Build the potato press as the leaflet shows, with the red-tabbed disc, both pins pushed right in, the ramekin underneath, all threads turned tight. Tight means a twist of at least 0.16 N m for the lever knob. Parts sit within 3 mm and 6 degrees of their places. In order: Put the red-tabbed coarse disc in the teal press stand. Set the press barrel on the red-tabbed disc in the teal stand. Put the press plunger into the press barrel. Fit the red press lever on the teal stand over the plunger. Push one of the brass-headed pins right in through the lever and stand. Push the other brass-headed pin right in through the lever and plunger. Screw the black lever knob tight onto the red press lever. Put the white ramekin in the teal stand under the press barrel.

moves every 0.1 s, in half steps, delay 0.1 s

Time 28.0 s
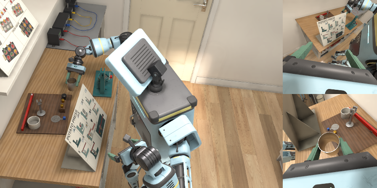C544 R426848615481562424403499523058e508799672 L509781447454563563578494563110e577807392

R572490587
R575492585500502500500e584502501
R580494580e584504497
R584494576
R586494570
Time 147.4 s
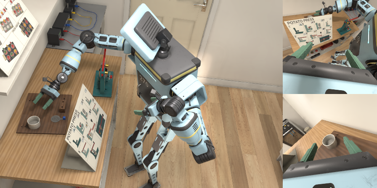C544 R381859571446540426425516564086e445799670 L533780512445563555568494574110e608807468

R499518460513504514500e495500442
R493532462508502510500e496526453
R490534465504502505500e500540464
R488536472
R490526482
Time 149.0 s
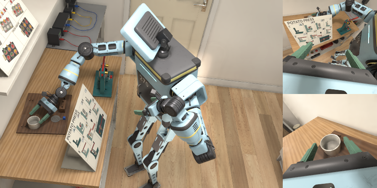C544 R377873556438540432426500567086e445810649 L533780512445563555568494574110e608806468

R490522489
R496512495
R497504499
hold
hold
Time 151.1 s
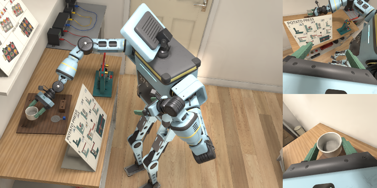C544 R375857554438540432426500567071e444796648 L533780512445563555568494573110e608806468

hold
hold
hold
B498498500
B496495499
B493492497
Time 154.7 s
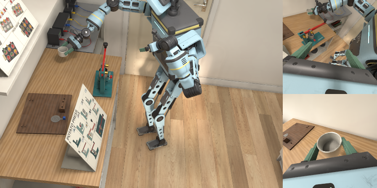C544 R392855706427540444439500580071e477795786 L540780636456563564580494560110e606806579

B495494499
hold
hold
hold
hold
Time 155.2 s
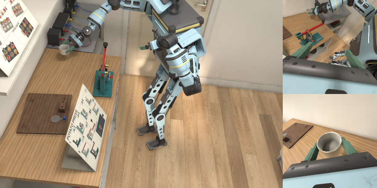C544 R393855710427540445440500580071e478795790 L541780640456563564580494560110e607806583

hold
R512500500499500498500
R525500500500500496500
R544504500501498493500
R563506501499496489500e506486536
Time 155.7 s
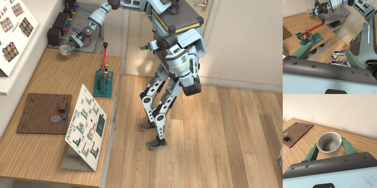C544 R395855710427541445440501580071e479793791 L541780640456563564580494560110e607806583

R587514504498496485500e508494551
R604516505496496481500e512496558
R616518506498494480500e513496555
R618516505498492480500
R616520501498492480500e510504542
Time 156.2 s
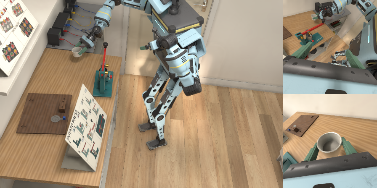C544 R419859711436549442438511578071e481790803 L541780640456563564580494560110e607806583

R609516498496494481500e510514538
R610516495496494484500
R613512489497494486500
R617516484498494488500
R616512478498494492500
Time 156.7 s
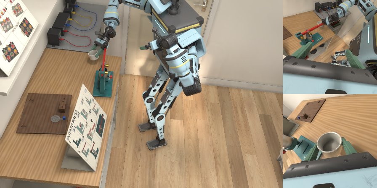C544 R449863711448557437436522573071e484793812 L541780640456563564580494560110e607806583

R610512470497494495500
R604510460
R599512448499496503500e479532427
R591510437499496507500e481534405
R582510426500498512500e486542386
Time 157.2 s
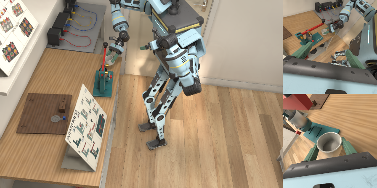C544 R478867701452558434434526570071e481801803 L541780640456563564580494560110e607806583

R570508417500498516500e495544374
R561510408500498521500e506544364
R551510402502500524500e519540363
R537510403502500524500e529534376
R526510407501500522500e535526391
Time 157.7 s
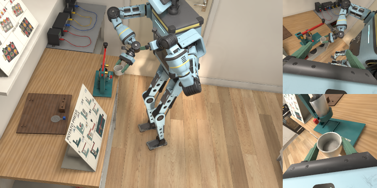C544 R496870678444550434430514570071e480812768 L541781640457563564580494560110e607806583

R506514416500500521500
R484514427501500518500
R464518445501500513500
R452518463
R449516483499498503500
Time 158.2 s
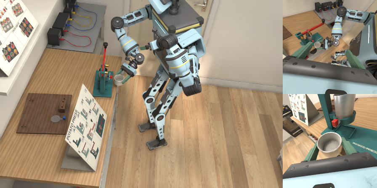C544 R496873657436540435429501570071e488817747 L541780639456563564580494560110e607806583

R451512495
R465508499
R479504500
R489502501
hold
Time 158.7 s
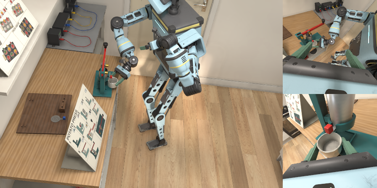C544 R486876654436539434428500570071e488817749 L541780640456563564580494560110e607806583

hold
hold
R497500499503500501500
R492500498
R480502497
R469502499
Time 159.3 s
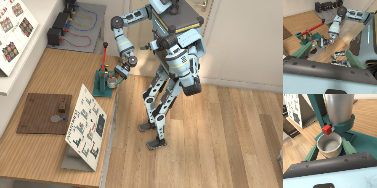C544 R485876654436540434428499570071e487817749 L541780640456563564580494560110e607806583

R461502499
R458502499
R456504500e494490506
R461504499
R470504501
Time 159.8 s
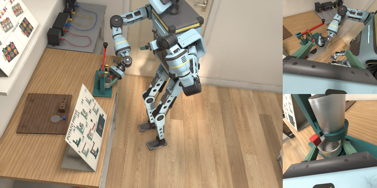C544 R474877654436540434428499570071e486816752 L541780640456563564580494560110e607806583

R478504501
hold
hold
hold
R500502500502500499519
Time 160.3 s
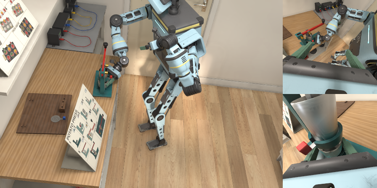C544 R470878654436540434428500570071e485815753 L541780640456563564580494560110e607806583

hold
hold
hold
R501498502
R505496504
R510494510
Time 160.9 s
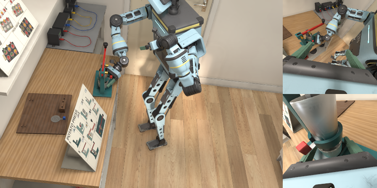C544 R470878654436541435428499570090e485815753 L541780640456563564580494560110e607807583

R517490518
R524484526
R532478532
R541474539
R546470545
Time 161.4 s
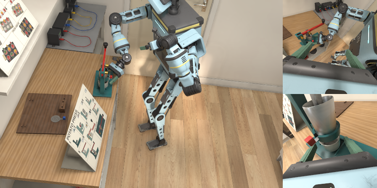C544 R475874659436541435428499570090e484813756 L541780640456563564580494560110e607807583

R552466547
R554464550e494482517
R552466547e495482512
R545470539
R535478529
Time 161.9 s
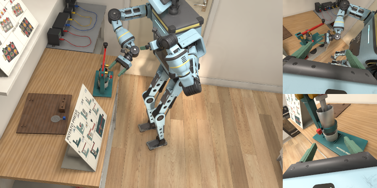C544 R489865672436540435428499570090e481808762 L541780640456563564580494560110e607806583

R522484518
R510492510
R505496504
hold
hold
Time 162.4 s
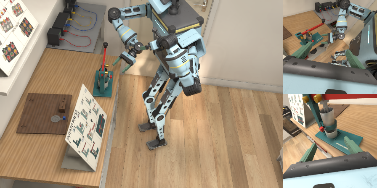C544 R494862677436541435428499570090e481807763 L541780640456563564580494560110e607806583

hold
hold
hold
hold
hold
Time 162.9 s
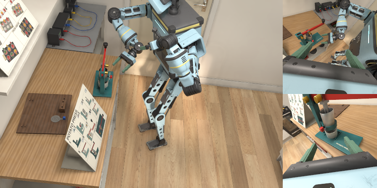C544 R494862677436541435428499570090e481807763 L541780640456563564580494560110e607806583

hold
hold
hold
hold
hold
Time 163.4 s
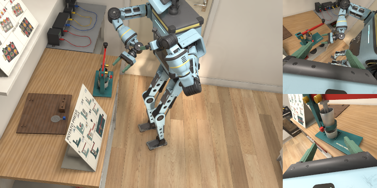C544 R494862677436541435428499570090e481807763 L541780640456563564580494560110e607806583

done
